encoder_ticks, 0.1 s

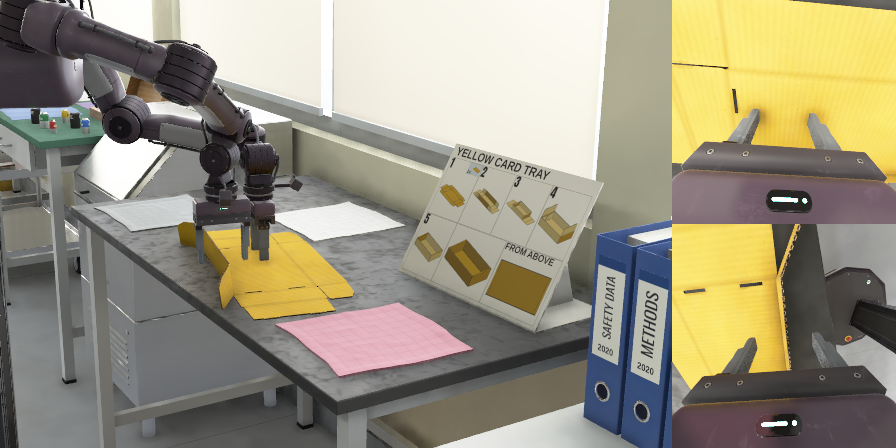R joints 73 23 -110 91 -63 -16 58, 408 -75 861, 1 0 -100, -99 -16 -1, 80. L joints 24 5 -20 63 -63 -76 88, 496 100 815, 0 0 -100, 16 -99 0, 70. Torso joints 858. Base. Camera 343 -2146 1523, 14 95 -28, 99 -14 0
2882,2310,794,3089,1329,1861,2710,80,2315,2104,1816,2766,1335,1181,3051,70,858,0,0,2048

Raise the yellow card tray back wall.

2871,2313,784,3094,1355,1829,2706,51,2316,2109,1805,2758,1347,1192,3046,70,858,0,0,2048
